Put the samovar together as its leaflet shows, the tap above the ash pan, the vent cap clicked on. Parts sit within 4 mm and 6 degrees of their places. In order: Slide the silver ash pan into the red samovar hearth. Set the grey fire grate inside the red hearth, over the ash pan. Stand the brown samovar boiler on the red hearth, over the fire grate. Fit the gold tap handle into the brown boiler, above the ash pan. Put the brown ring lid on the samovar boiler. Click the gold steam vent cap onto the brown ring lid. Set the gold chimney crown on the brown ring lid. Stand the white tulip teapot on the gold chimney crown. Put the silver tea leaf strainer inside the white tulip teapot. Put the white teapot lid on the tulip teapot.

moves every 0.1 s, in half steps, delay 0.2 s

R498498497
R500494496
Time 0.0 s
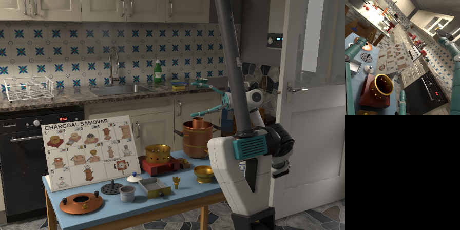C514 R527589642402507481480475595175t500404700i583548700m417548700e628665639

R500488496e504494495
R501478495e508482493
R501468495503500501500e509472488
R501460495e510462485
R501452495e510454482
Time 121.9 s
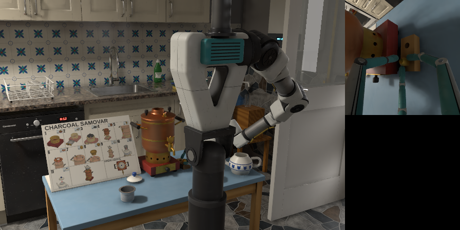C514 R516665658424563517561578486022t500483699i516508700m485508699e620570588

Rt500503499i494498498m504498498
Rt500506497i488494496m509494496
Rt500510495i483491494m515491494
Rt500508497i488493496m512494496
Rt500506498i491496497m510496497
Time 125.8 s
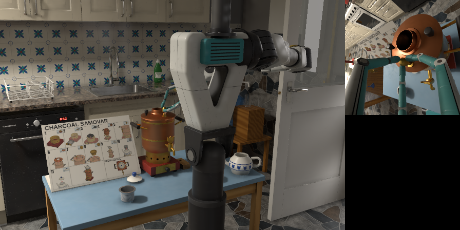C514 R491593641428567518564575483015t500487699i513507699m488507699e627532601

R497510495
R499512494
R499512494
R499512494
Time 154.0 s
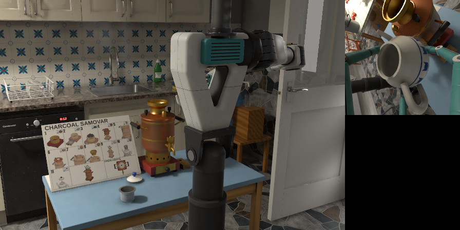C514 R524586650439567457555574539103t500441699i551530699m453529699e621530606

R383414508500484500500
R376436507500484500500
R371460508500484500500
R379490505500486500500
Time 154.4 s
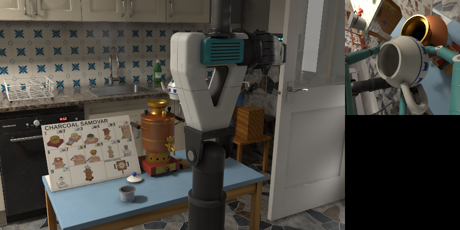C514 R506571651444567451551574544103t500441699i551530699m453529699e605527615

R395512505501488502500
R430532500501490502500
R461538500
R486528499
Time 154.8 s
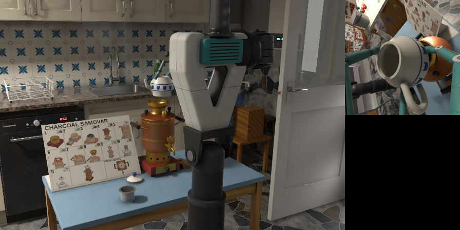C514 R486570653448567446547574548103t500441699i551530699m453529699e584526622

R496512498
hold
R501496495502500499500
hold
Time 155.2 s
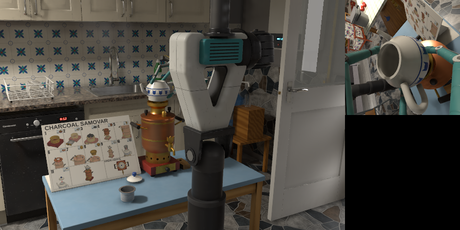C514 R483575653449567446545575549103t500441699i551530699m453529699e577529623

hold
R500496496
R500498496502500499500
R497502495503502498500e500496500
R497506495e500496500
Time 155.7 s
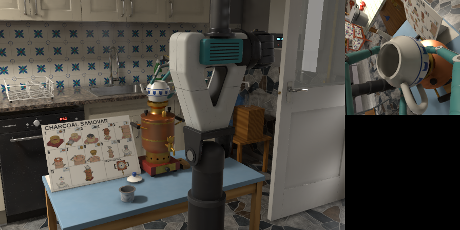C514 R483575653449567446546574549103t500441699i551530699m453529699e578529623

R500506496
R501508497502500499500
R501508497
R500508496
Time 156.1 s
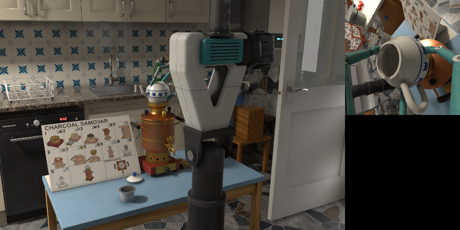C514 R483577653450568447547573550103t500441699i551530699m453529699e578528623

R500508496
R500508496
R500506496
R500504496
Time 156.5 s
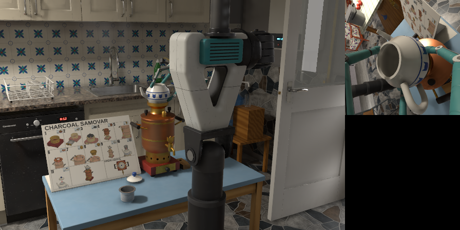C514 R483579653450569447547573550103t500441699i551530699m453529699e578529623

Rt501515500i478485498m519486498
R500496496
hold
hold
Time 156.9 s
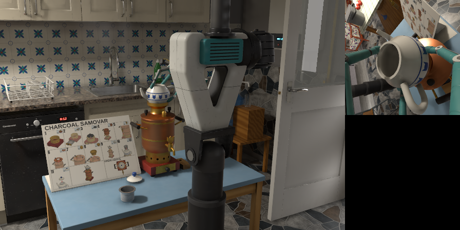C514 R483580653450569447547573550103t500440699i550530700m453528699e578530623

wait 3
Rt501514500i481487499m518488499
Rt500506500i492494500m508495500
Rt500499500i501500500m499500500
Ri501500500m499500500
Rt500498500i501500500m499500500
R500498496t500498500i501500500m498500500
Rt500496500i503501500m497501500
Rt500492500i509504500m489505500
Rt500491500i510505500m488506500
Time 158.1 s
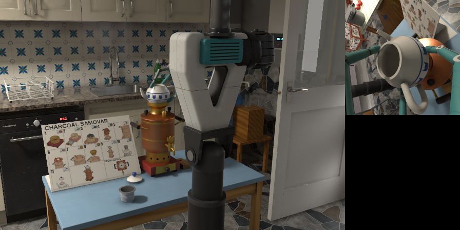C514 R483580653450569447547573550109t500438699i553532700m450530700e578529623

Ri506503500
hold
hold
R500496496
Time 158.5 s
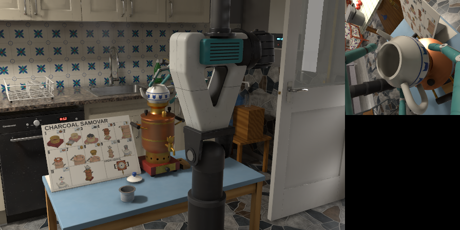C514 R483580653450569447547573550131t500428699i562536700m438536700e578530623

R507480503t500500501
R514458512
R525436522
R531422528
R532418530
R532420530
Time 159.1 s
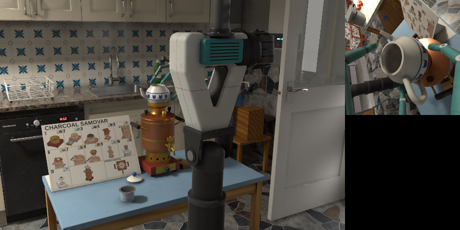C514 R485575655450569447547573550131t500428700i562536700m438536700e578527623

R524440520
R512464509
hold
hold
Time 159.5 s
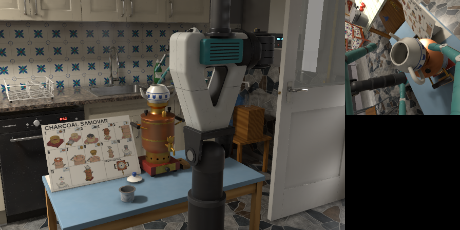C514 R490562661450569448547573550131t500428700i562536700m438536700e576521624

R500498496
Ri500499500m501500500
R507492477504500507500t500505500i495497500m505497500
R514484450509500515500t500511500i490494500m510494500
R525476417517500525500i490494500m510494500
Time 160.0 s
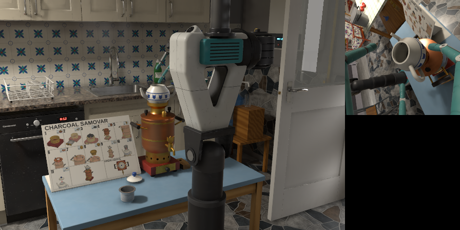C514 R491560662450569447547573550131t500428700i562536700m438536700e575521624

R530472395521502531500t500511500i490494500m510494500
R525482380527502533500t500511500i490494500m510494500e665514440
R517496373528502535500t500511500i496498500m504497500
R502518372531502532500t500504500i496498500m504497500
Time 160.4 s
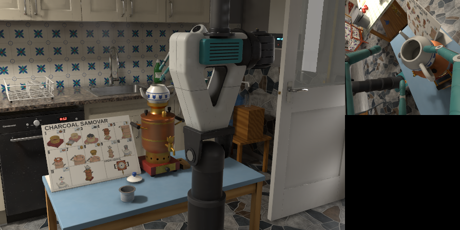C514 R493558651442567453539573556106t500440700i551529700m449529700e595523619

R490542375534500529500t500501500i497498500m503499500
R476562383537498522500t500508499i487492499m513493499
R464578393536496513500t500502500i498499500m501499500
R454590409534494503500t500508499i491495499m509495499
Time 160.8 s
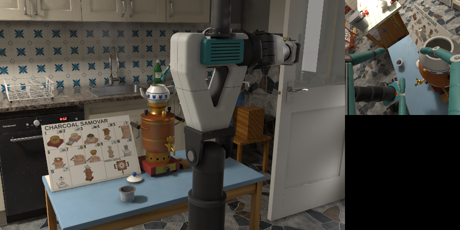C514 R494560632430562466527568569089t500449700i544526700m456525700e619525608

R447596420531492493500t500496500i506503500m494503500
R444600426527490483500
R443600429526486477500e439508542
R443600429525486471500e414504552
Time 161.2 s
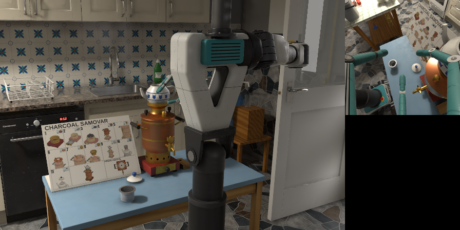C514 R488575616428565477522553582073t500456699i536521699m463521699e624528604

R442598432525484468500e402508555
R441598430523484468500e388514554
R441600430523484468500
R441600430521482466500
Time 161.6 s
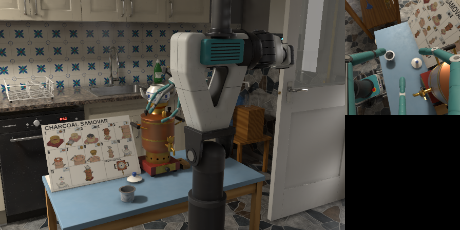C514 R479593605440578482521537590086t500451699i543524699m457524699e610530613

R441600430521482466500
R442600432520482467500
R442602432518482468500
R441602430517480466500
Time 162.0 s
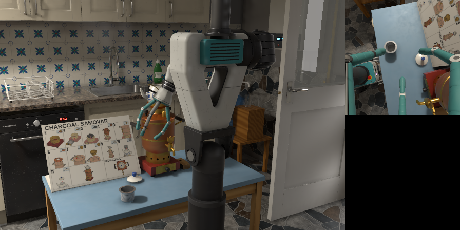C514 R470611594458590487517522596086t500451699i543524699m457524699e586533621

R441604430517480466500e330534486
R442604432515480467500e331534471
R446606434515480467500
R455598445513482471500
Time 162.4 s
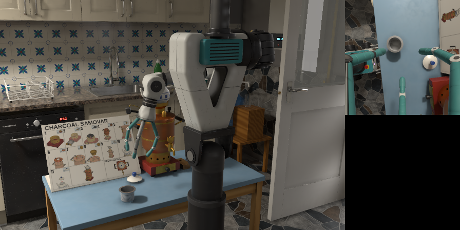C514 R461630583477597493509509599086t500451699i543524699m457524699e557539622

R465584458511484475500
R480560475506490482500
R490530487
hold
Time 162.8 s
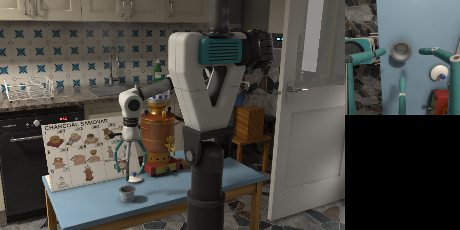C514 R454647574496600499499501600086t500451699i543524699m457524699e532546614

R501500497
hold
hold
hold
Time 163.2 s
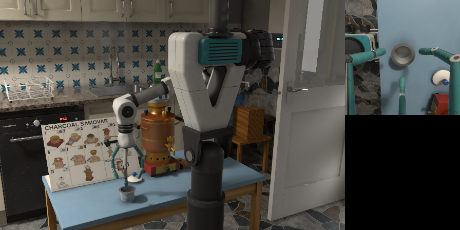C514 R454652573500600500496500600086t500451699i543524699m457524699e528548611

hold
R499498498
hold
hold
R499500498
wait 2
R498516497
R498536497502500499500
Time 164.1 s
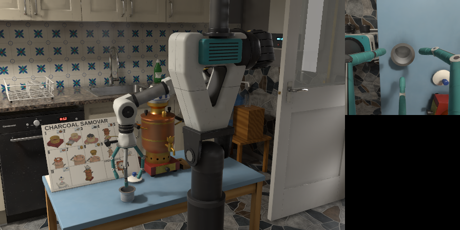C514 R454652573500600500496500600086t500451699i543524699m457524699e528548611

R500554496
R501558497
R501552497
R499544498
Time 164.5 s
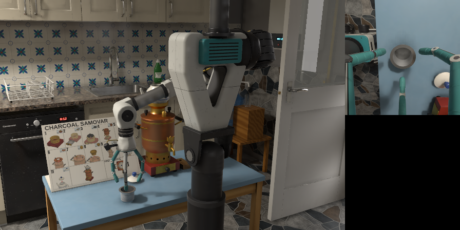C514 R453657573500600500496500600086t500451699i543524699m457524699e527550610

R499528498
hold
hold
hold
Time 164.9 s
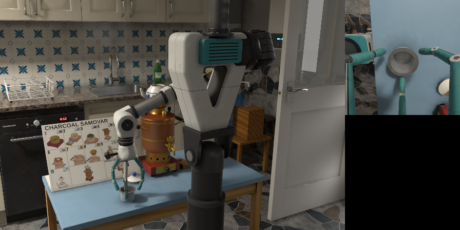C514 R454665573501600500496500600086t500451699i543524699m457524699e526555608

R501498497t500503500i497499500m503499500
Rt500505500i495498500m505498500
Rt500505500
Rt500505500i496498500m504497500
Rt500505500i496497500m504497500
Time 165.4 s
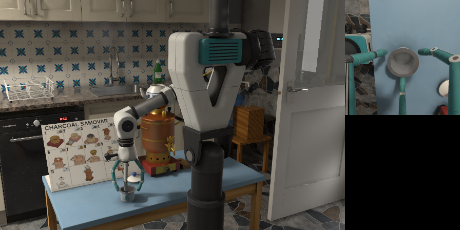C514 R454665573500600500496500600079t500454699i540523699m460523699e526555608

Rt500505500i496497500m504497500
Rt500505500i496498500m504498500
Rt500505500i496498500m504498500
Rt500505500i496498500m504498500
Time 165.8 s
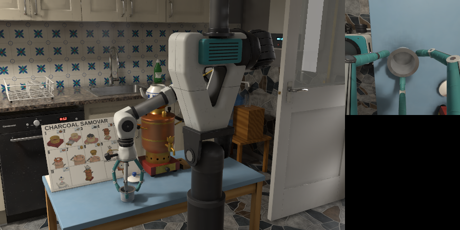C514 R454665573500600500496500600067t500460699i535520699m465520699e526555608

Rt500505500i496498500m504498500
Rt500505500i496498500m504498500
Rt500505500i496498500m504498500
Rt500501500i501500500m500500501
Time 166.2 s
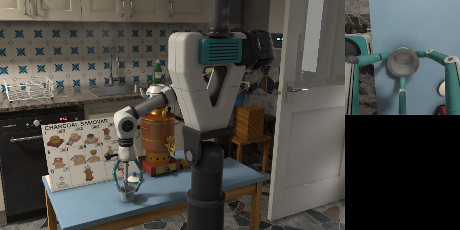C514 R454665573500600500496500600057t500466700i531518699m469518699e526555608

Rt500503499i495497499m505497499
Rt500506498i490494498m509494498
hold
Rt500506499m510495498
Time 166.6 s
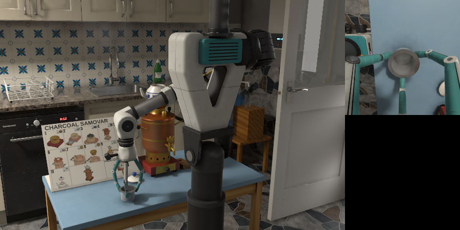C514 R454665573500600500496500600054t500469699i530517699m471517700e526555608

Rm510496498
R499494498
R502472503i490495498
R504444511
R509412527
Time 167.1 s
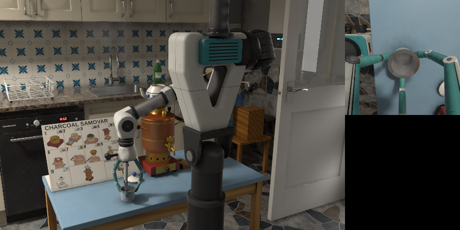C514 R454665573500600500496500600052t500470699i529517699m471517699e526555608

R515392540
R519382551
R521378555
R524378558499502498500
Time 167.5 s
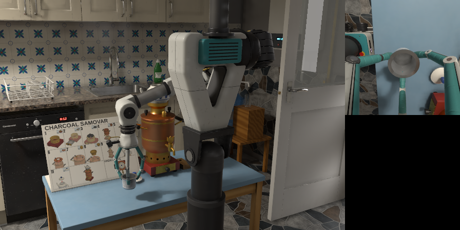C514 R455651578500600501496499600052t500470699i529517699m471517699e530548612

R522378559
R523380561
R523380561m511497498
R523380561
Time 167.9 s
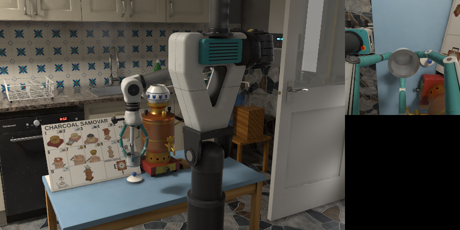C514 R459630588500600500497500600052t500470699i529517699m471517699e538536619

R523380561500502500500
R522380559
R522380559
R523380561
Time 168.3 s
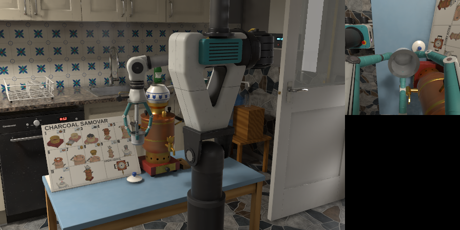C514 R463610599500600500498500600052t500470699i529517699m472517699e547525622

R523380561
R523380561
R523380561i490496498m510495498e529440499
R523380561
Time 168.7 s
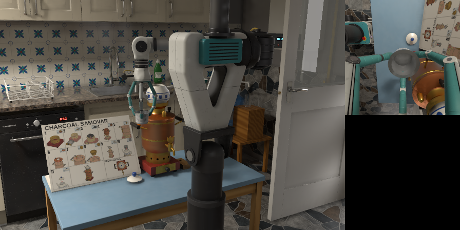C514 R467590610499600500498500600052t500470699i529517699m472517699e554515623

R523380561502502499500
R524382563
R525386569
R528392577
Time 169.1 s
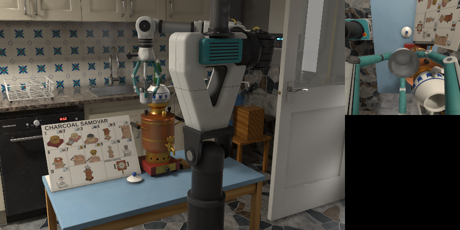C514 R471570621500600500498500600052t500470699i529517699m471517699e560505623

R532404584
R532428588500502500500
R534456591
R531490586
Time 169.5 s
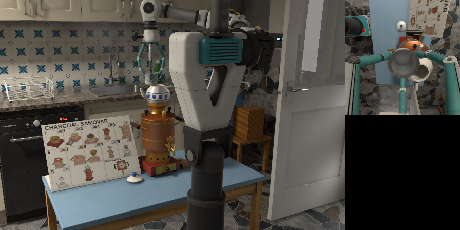C514 R476553635500600500499500600052t500470699i529517699m471517699e562498622

R528514577
R519532551
R510540529
R503530510t500504500i490496498m510497498
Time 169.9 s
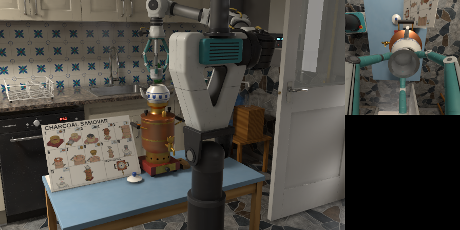C514 R481551650499600499500501600052t500470699i529518699m471517699e564497622

R500514500
R500502496502500499500
Rm511496498
hold
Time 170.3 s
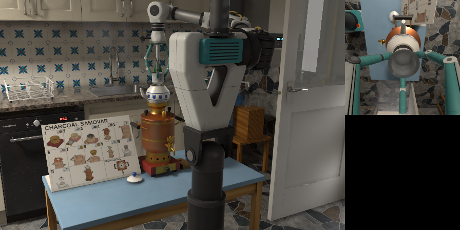C514 R482556653500600500500500600052t500470699i529518699m471517699e565500622

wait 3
R499496494
hold
hold
R500508496503500501500
R499520494505500501500
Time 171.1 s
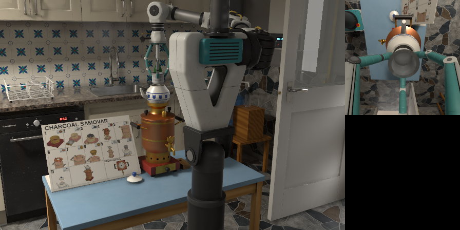C514 R482556653500600500500500600052t500470699i529518699m471517699e565500622

R500530493
R500530496
R500530496
R499526498
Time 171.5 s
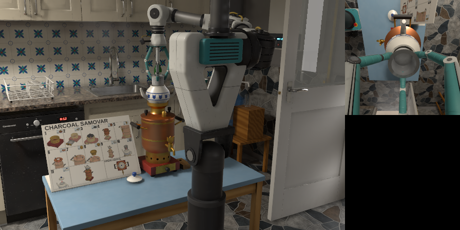C514 R482560652499600502500498600052t500470699i529518699m471517699e566501623

R500522496
R500516496
R500508496
hold
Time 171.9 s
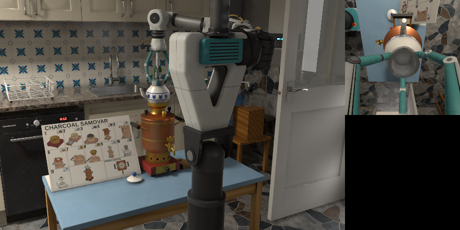C514 R482564652499600502500498600052t500470699i529518699m471517699e567503623

hold
Rt500503499i492497498m508497498
Rt500501500i497499500m503499500
R501498497t500499500i501500500m499500500
Rt500499500i501501500m499501500
Rt500498500i501501500m498501500
Rt500497500i502501500m498501500
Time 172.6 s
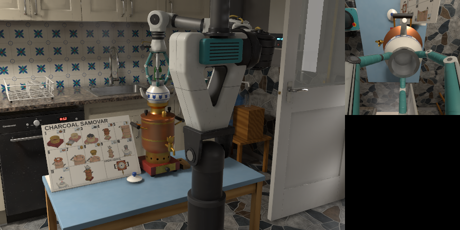C514 R482565652499600502500498600054t500469700i530518700m470518699e567504623

Rt500492500i505503500m495503500
Rt500486500i511506500m491505500
Ri513507500m491505500
Ri507504500
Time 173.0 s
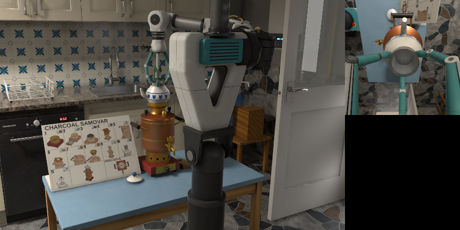C514 R483565652499600502500498600064t500463699i534520700m467520699e567504623

Ri500499500m498500500
Ri497498500
R498498497
hold
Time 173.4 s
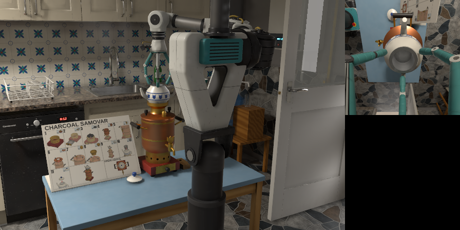C514 R483565652499600502500498600082t500454699i542524700m459523699e567504623

R498500497
R500502496
R501502497
hold
R501496497
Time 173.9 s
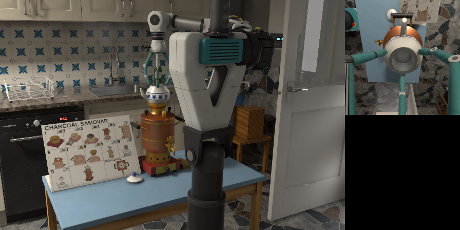C514 R482566652499600502500498600081t500454699i541523700m459523699e567504623

R500480496
R499462494e498478497
R499462494e498480497
hold
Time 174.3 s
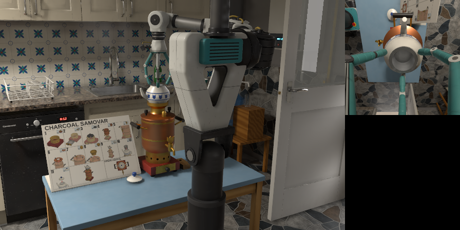C514 R483565653499600502500498600081t500454699i541523700m459523699e567504623

hold
hold
R499498498
hold
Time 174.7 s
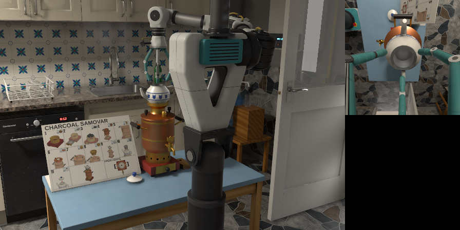C514 R483561652499600502500498600081t500454699i541523700m459523699e567501623

R490492483504506500500t500506500i495497500m505498500
R475482459509514499500t500511500i490495500m510495500
R455476429515522498500t500512500i490494500m511494500
R438476402521530496500t500512500i489494500m510494500
R431496390524534497500t500512500i490494500m510494500
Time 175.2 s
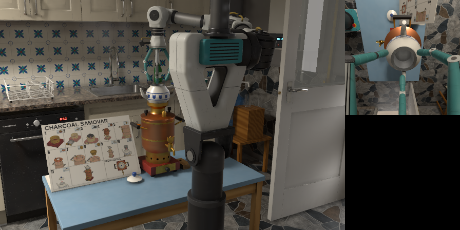C514 R481560651500600504503496600070t500459699i536521700m464521700e566501622

R431526390526538501500t500501500i499499500m501499500
R439562403526538501500t500508498i490494497m511494497
R449590419527538502500t500503500i498499500m502499500
R461610435526538505500i496498500m504498500
